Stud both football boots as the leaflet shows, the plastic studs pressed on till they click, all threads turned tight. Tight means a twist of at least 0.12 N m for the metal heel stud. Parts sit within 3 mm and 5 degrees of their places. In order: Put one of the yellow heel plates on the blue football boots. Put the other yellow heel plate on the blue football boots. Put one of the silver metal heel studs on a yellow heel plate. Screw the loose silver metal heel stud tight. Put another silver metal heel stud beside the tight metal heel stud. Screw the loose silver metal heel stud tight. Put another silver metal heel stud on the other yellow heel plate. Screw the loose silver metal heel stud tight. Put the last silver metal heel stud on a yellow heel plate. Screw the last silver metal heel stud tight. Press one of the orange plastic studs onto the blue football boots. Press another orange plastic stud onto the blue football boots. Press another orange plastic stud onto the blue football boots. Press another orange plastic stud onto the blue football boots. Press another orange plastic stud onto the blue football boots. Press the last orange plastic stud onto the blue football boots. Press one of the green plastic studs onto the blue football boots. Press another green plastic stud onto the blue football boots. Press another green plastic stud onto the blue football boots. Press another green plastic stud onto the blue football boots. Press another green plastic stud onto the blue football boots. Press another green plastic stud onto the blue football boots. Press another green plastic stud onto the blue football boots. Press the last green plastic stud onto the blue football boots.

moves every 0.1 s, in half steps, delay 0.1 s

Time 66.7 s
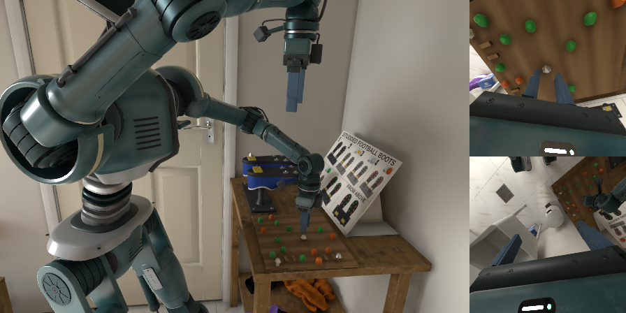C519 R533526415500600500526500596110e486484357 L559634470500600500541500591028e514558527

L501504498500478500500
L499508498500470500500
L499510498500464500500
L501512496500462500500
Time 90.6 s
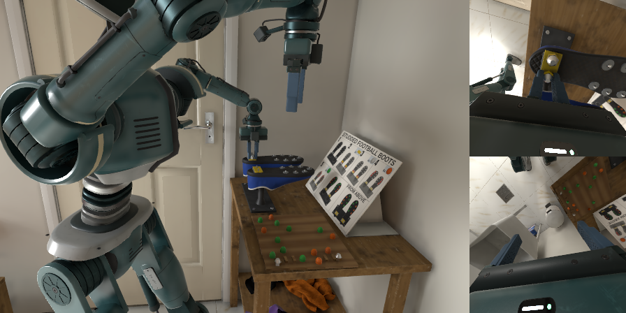C519 R533526415500600500526500596110e486484357 L519607562500600500600500503017e451519557

L499500502501606498500
L499500502502606499500
L499500502502606499500
L499500502501606498500
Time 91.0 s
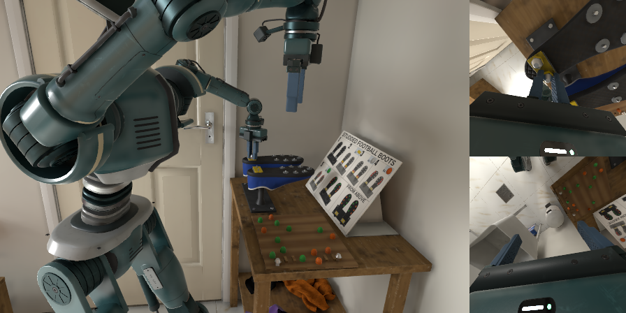C519 R533526415500600500526500596110e487484357 L519607562500600500572500430017e451520557

L499500502501582498500e496508501
L499500502501538498500
hold
hold
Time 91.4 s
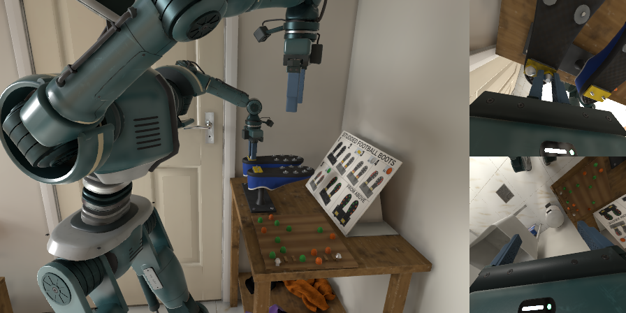C519 R533526415500600500526500596110e487484357 L519607562500600500532500405017e450521557

L499500502500500500510
L499500502500500500504
L500498500
L500488500
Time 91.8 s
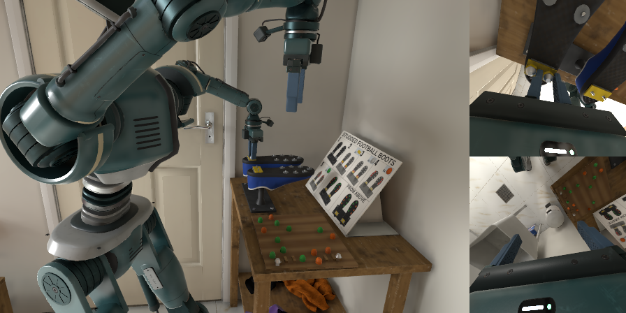C519 R533526415500600500526500596110e487484357 L519607562500600500531500405021e450521557

L501480498500492500500
L501486498500454500500
L500496500500414500500
L500500500500398500500
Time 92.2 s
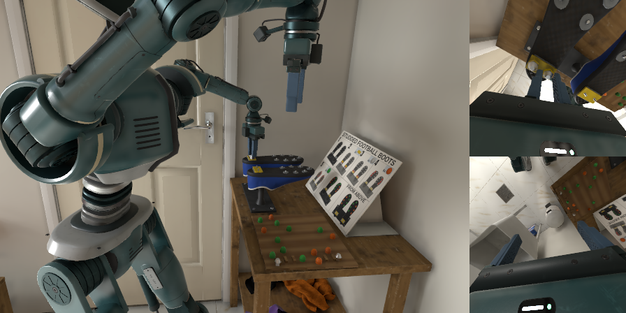C519 R533526415500600500526500596110e487484357 L519604562500600500553500415021e449520557

L500500500500396500500
L500500500498394499500e500502500
L500500500498394501500
L500500500499394502500
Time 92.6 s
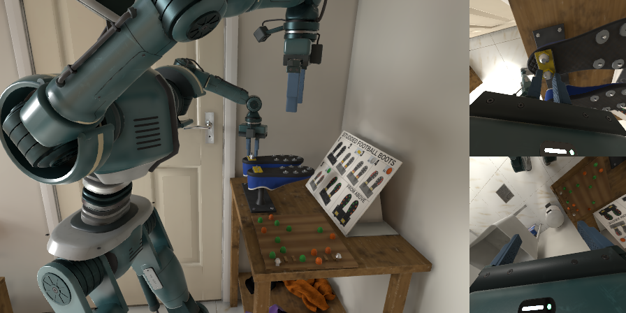C519 R533526415500600500526500596110e487484357 L519604562500600500598500479021e450519557

L501500498500394500500
L500500500500394500500
L500500500498394499500e500500500
L500500500498396499500
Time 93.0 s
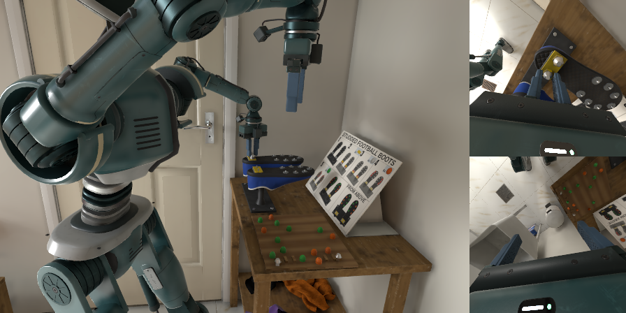C519 R533526415500600500526500596110e486484357 L519604562500600500583500556021e450517557

L500500500499396502500
L500500500499394502500
L502500501500394500500e500500500
L500500500498394499500
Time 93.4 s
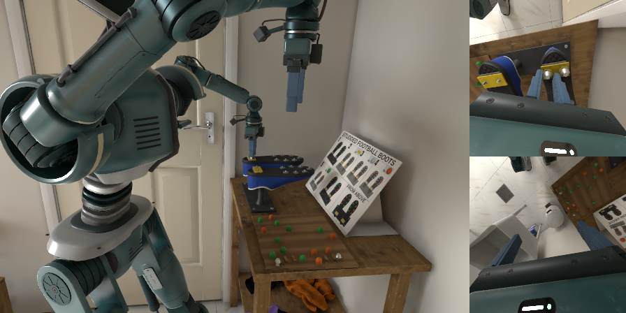C519 R533526415500600500526500596110e487484357 L519604562500600500517500599021e451517557

L498500499498394499500
L500500500499394502500
L502500501499394502500
L500500500500394500500e500498500
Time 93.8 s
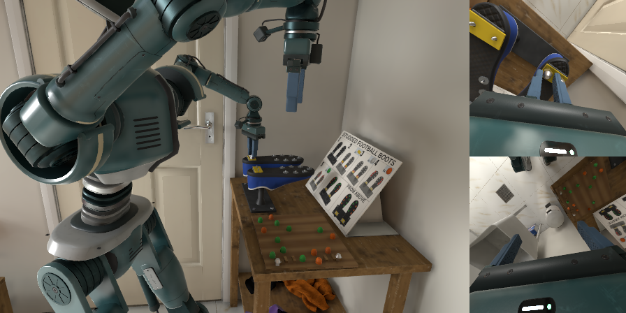C519 R533526415500600500526500596110e487484357 L519604562500600500449500586021e451516556

L500500500500394500500
L500500500498394499500
L500500500498394499500
L500500500500394500500
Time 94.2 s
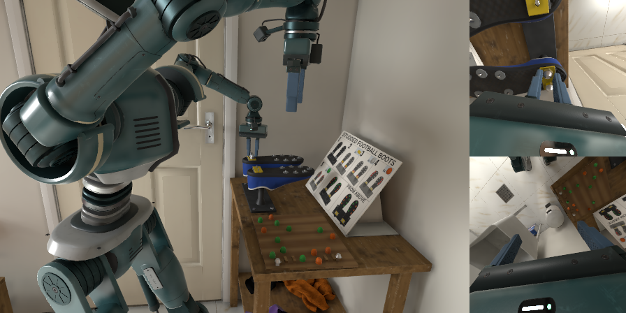C519 R533526415500600500526500596110e487484357 L519604562500600500401500513021e452515556

L500500500500394500500e498498499
L500500500500394500500
L500500500498402499500
L500508500498440499500
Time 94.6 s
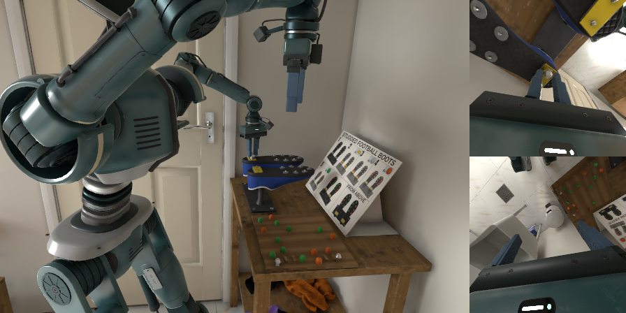C519 R533526415500600500526500596110e487484357 L519604562500600500416500445021e452514556

L500516500500478500500
L500516500
L500508500
L500502500
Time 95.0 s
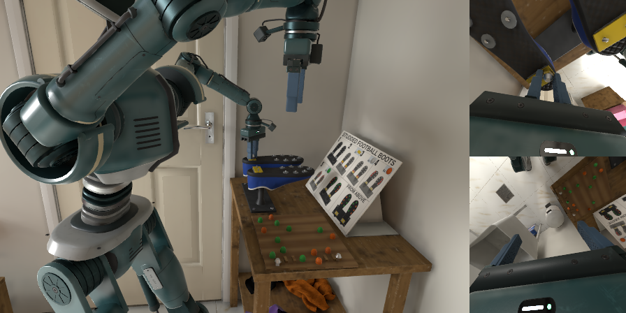C519 R533526415500600500526500596110e487484357 L519607562500600500434500425021e454514556

hold
L500500500500500500479
hold
hold
hold
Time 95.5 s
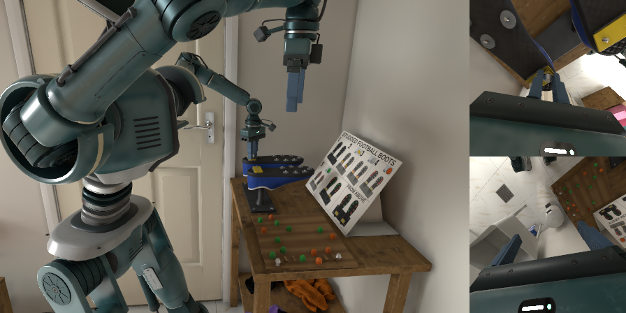C519 R533526415500600500526500596110e487484357 L519607562500600500434500425018e454514556

L500500500500508500500
L500500500500546500500
L500500500500586500500
L500500500502604501500
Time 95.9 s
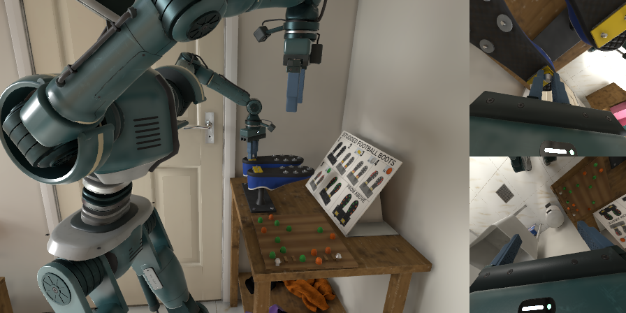C519 R533526415500600500526500596110e487484357 L519607562500600500423500436017e454514556

L500500500502608499500
L500500500501608498500e493510502
L500500500501608498500
L500500500501608498500
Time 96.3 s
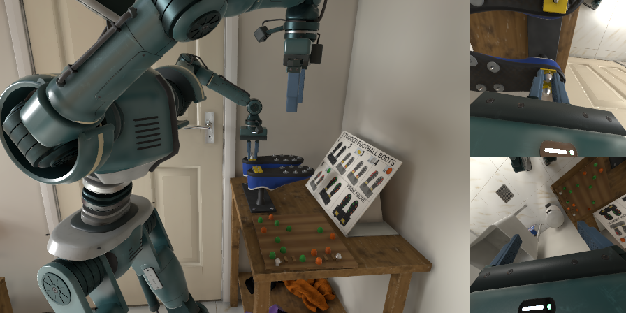C519 R533526415500600500526500596110e487484357 L519607562500600500401500510017e453515556

L500500500501608498500
L500500500501608498500
L500500500501608498500
L500500500501606498500e491510502
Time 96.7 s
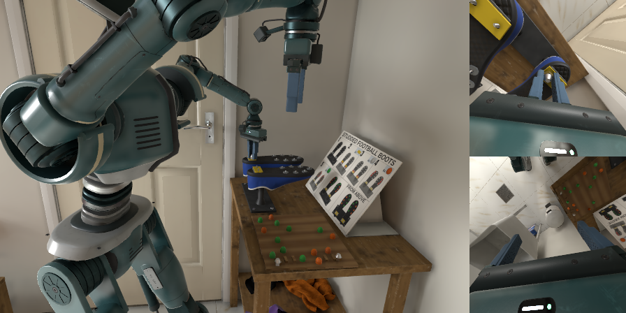C519 R533526415500600500526500596110e487484357 L519607562499600500440500580017e453516557

L500500500501606498500
L499500502501608498500
L499500502501608498500
L499500502501608498500
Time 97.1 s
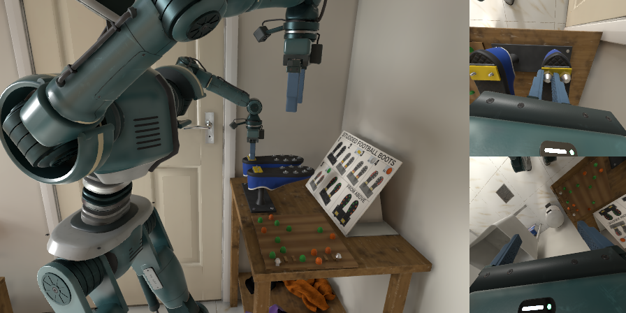C519 R533526415500600500526500596110e487484357 L519607562500600500517500598017e452518557

L499500502501608498500
L499500502502606499500
L499498502502606499500e496508501
L499498502502608499500
